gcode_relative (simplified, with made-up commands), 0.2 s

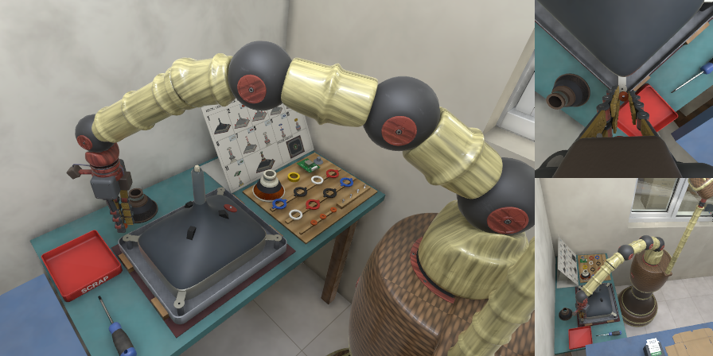R 770 289 111, 0 0 -100, -61 79 0, 18. Base. Camera 80 609 834, 45 -63 -63, -79 -61 5

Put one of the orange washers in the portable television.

G91 G1 X0.3 Y0.8 Z-11.7 A0.0 B0.0 C0.0 S15.5
